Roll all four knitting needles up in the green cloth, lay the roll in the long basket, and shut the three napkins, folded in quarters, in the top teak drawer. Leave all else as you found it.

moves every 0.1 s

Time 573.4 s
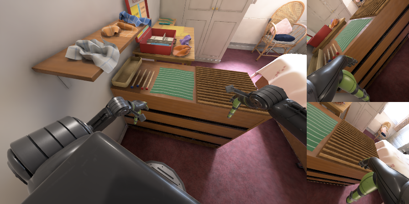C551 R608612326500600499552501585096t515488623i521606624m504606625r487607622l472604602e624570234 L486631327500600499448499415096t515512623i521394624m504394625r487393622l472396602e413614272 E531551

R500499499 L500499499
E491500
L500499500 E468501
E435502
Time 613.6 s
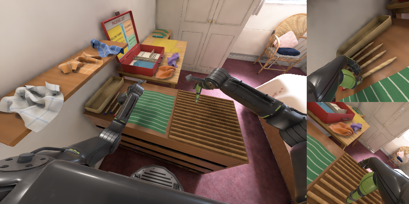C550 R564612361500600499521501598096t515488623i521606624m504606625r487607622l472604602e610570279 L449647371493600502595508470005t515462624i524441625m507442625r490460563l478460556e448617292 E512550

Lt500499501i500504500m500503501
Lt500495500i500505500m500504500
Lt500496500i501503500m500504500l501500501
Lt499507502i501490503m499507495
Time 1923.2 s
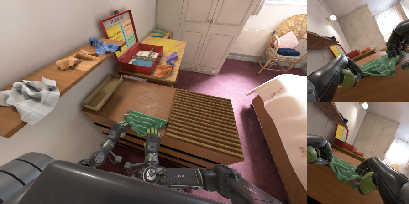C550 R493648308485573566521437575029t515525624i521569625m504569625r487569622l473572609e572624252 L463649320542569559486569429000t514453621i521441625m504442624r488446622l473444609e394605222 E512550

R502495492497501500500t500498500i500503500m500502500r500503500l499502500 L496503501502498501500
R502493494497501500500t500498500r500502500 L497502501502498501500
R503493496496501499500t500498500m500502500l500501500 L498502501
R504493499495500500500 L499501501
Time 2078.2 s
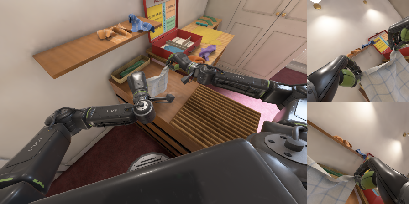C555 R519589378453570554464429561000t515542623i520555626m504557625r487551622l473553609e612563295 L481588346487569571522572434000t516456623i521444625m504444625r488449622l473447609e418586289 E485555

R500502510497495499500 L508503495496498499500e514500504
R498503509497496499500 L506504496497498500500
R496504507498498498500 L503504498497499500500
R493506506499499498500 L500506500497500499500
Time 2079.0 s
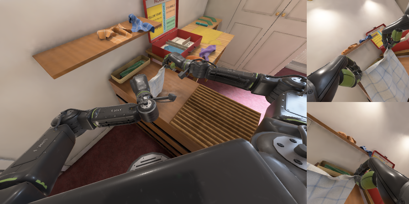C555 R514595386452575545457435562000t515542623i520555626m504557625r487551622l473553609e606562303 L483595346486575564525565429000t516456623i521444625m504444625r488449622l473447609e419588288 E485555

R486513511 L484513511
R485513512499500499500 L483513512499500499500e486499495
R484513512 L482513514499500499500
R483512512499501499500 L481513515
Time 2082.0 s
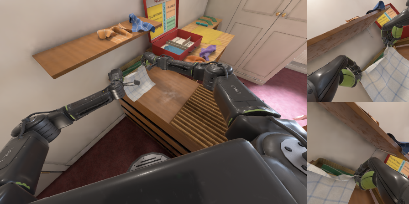C555 R478614417457581539453443567000t515542623i520555626m504557625r487551622l473553609e559566327 L445614378489582556528557423000t516456623i521444625m504444625r488449622l473447609e400583280 E485555

hold
hold
L500499499
hold
R500500499 L500501499
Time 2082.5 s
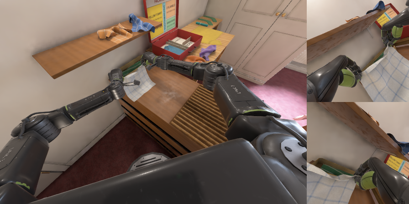C555 R478614417457581539453443567000t515542623i520555626m504557625r487551622l473553609e559566327 L445614378489582556528557423000t516456623i521444625m504444625r488449622l473447609e400583280 E485555

R501505499 L500505499
R501510498 L499510499
R502514498 L499514499
R502515498 L499516499
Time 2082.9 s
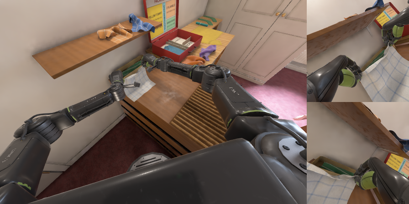C555 R479617416457581539453443567000t515542623i520555626m504557625r487551622l473553609e558570327 L445617378488582556528557423000t516456623i521444625m504444625r488449622l473447609e401585279 E485555

R502516498 L500516499
R503514497 L501514498501500500500e503505499
R504512495501500501500 L502512497502500500500
R506511493502500502500 L505510494502500500500
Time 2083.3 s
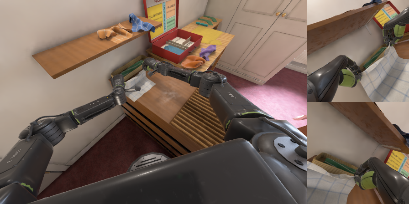C555 R480624416457581539453443567000t515542623i520555626m504557625r487551622l473553609e558576325 L445624377488581557528558423000t516456623i521444625m504444625r488449622l473447609e402588278 E485555

R509510491503500502500 L509510491503500501500
R511509490504500503500 L512509490504500502500
R511509489504500503500 L512510489504500502500
R512510489504500503500 L512510489505500501500
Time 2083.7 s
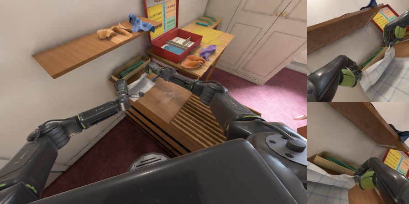C555 R484629412453577543456438564000t515542623i520555626m504557625r487551622l473553609e563586319 L450629374487578561526562426000t516456623i521444625m504444625r488449622l473447609e404593277 E485555

R512511489504500502500 L512512488504500501500
R512513488503500502500 L512513488504500501500
R512514488503500502500 L512514488503500501500e510509498
R512514489503500502500 L512515489503500501500e510508498
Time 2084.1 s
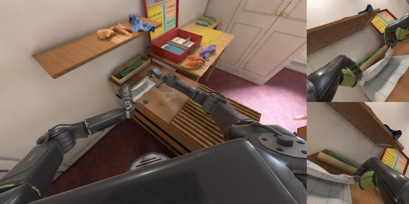C555 R490635407451574547458433561000t515543623i520555626m504557625r487551622l473553609e566596312 L455635369486574566525567430000t516456623i521444625m504444625r488449622l473447609e408598275 E485555

R511513489503500502500 L511514490503500501500
R509512490502500502500 L509513490502500501500
R507511492 L508511492
R506510493501500501500 L507510493501500500500
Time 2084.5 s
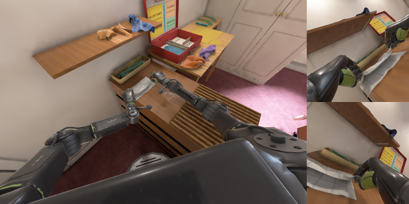C555 R494641404449571549459430559000t515543623i520555626m504557625r487551622l473553609e567602306 L460641365485572568524569432000t516456623i521444625m504444625r488449622l473447609e412602273 E485555

R505509494 L505509494
R505508495 L504508495501500500500
R504506496501500500500 L504507496
R503504497 L503505497
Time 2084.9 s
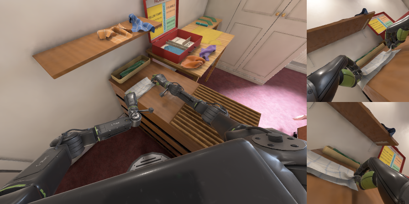C555 R496645402449570550460429558000t515543623i520555626m504557625r487551622l473553609e567605304 L462645364485571569524570433000t516456623i521444625m504444625r488449622l473447609e415604272 E485555

L501502498
R500500498
hold
hold
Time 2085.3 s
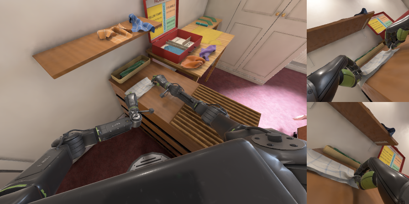C555 R497646402449570550460429558000t515543623i520555626m504557625r487551622l473553609e567605303 L462646363485571569524570433000t516456623i521444625m504444625r488449622l473447609e415605272 E485555

hold
L499498499
hold
L498498500
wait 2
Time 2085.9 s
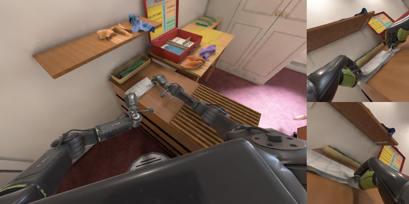C555 R497646402449570550460429558000t515543623i520555626m504557625r487551622l473553609e567605303 L462646364485571569524570433000t516456623i521444625m504444625r488449622l473447609e415604272 E485555

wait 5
Rt502514494i500489496 Lt501487494
R499498500t502508497i500493497m500497499r500502500l499502500 Lt500493498i499506498m500503499r500498500l499497500
Rt501497500i500501499m500502500r500507500l500506500 L500498499t499505501i499500500m500498500r500493500l499493500
Rt500492502i500504500m500503501r500508500l500507500 L500498500t499509501i500497500m500497500r500492500l499492500
R499498500t500488502i500507500m500506501r500508500l500509500 L499498500t499512501i500494500m500494500r500491500l500494500
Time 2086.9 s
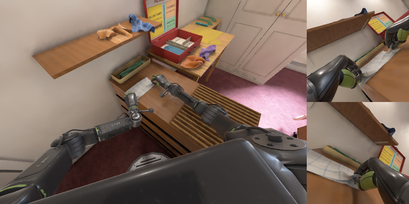C555 R497646402449570550460429558006t515537624i521558625m504559625r487558622l473560609e567605304 L462646364485571569524570433006t515463624i521442625m504441625r488442622l472440609e415604272 E485555

R498497500t500491501r500506500 L499498500t500509501l501494500
R498497500t500493500i500506500m500505500r500506500l500506500 L499498501t500507500i500494500m500495500r500494500l501494500
R499497500t500497500i500503500 L499497501t500503500l500495500
Rt500496500i500504500m500505500r500505500l500505500 Lt500504500i500495500m500496500r500495500l500495500
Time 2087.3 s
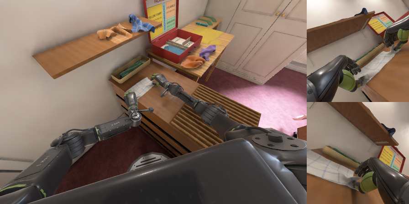C555 R496645402449570550460429558021t515529624i521565625m504565626r487565622l473567609e567605304 L462645364485571569524570433020t515471624i521435625m504435625r488435622l473433609e415604272 E485555

R499497499m500503500 Li500497500r500497500
R499497499 L499498499l500498500
hold
Rt500499500i500501500m500501500 L500498499t500501500i500499500m500499500
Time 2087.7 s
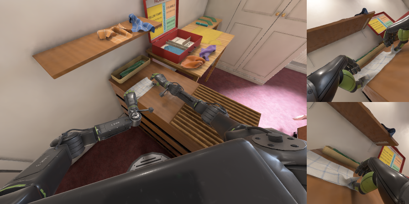C555 R496645402449570550460429558025t515527624i521567625m504567626r487568622l473570609e567604304 L462645364485571569524570433025t515473624i521433625m504433625r488432622l473430609e415604272 E485555

R501498497 L501498497
R503498495t500499500r500501500l500501500 L502498494t500502500m500499500r500499500l500499500
R506498492 L503499491e500500500
R507498490t500499500i500501500m500501500l500501500 L505499489i500499500m500499500r500499500l500499500
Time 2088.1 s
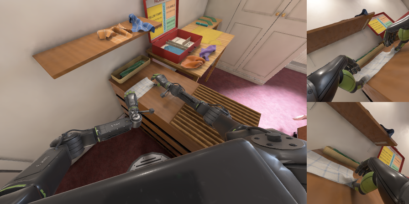C555 R498644400449570550460429558027t515526624i521568625m504568626r487569622l473571609e569605303 L463644362485571569524570433028t515475624i521432625m504432625r487431622l473429609e414604272 E485555

R508498489 L506498488
R508498488t500499500i500501500r500501500l500501500 L506498487m500499500r500499500l500499500
R508497488 L507497487
R509497488500499500500 L507496487
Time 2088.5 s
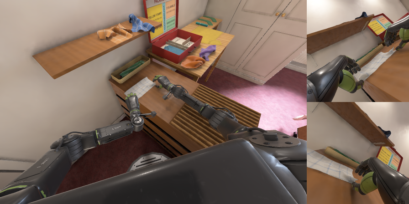C555 R501644396449570550460429558029t515525624i521569625m504569626r487569622l473571609e575606299 L465644357485571569524570433029t515475624i521431625m504431625r487430622l473429609e414606270 E485555

R508494488 L507494487
R509492488 L507493486
R509489487 L507491486e499500500
R509489488 L507489487
